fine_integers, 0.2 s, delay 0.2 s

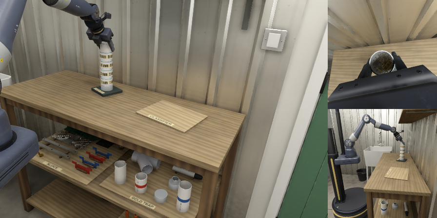R 738 -134 231, 62 -11 -78, -18 -98 0, 55. Base. Camera -478 -554 490, 91 8 -42, 12 -99 7
73841,-13382,23113,28941,-2589,10187,5459,0,0,0

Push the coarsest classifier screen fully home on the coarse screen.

73822,-13330,23022,28937,-2574,10143,7759,-1,1,2
